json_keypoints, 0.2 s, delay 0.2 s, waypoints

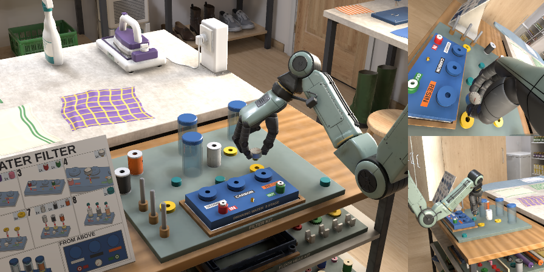R 548 147 109, 1 0 -100, 31 95 0, 25, tips 19 35 148, 31 79 150, 8 79 150, -13 51 67. Base. Camera -564 955 927, 75 -44 -49, -50 -87 0
{"arm": {"points": [547.2, 147.7, 228.6, 541.6, 125.9, 108.7, 555.4, 168.3, 108.6], "thumb": [19.2, 35.3, 148.2], "index": [31.0, 79.3, 150.0], "middle": [8.4, 78.7, 149.7], "ring": [-13.3, 51.3, 67.3]}, "base": [0.0, 0.0, 0.000]}

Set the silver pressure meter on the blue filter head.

{"arm": {"points": [467.0, 204.9, 228.6, 462.0, 191.4, 108.6, 471.5, 219.7, 108.7], "thumb": [20.5, 49.2, 144.3], "index": [29.8, 70.8, 147.9], "middle": [8.2, 72.0, 147.6], "ring": [-13.3, 50.7, 68.2]}, "base": [0.1, 0.0, 0.001]}
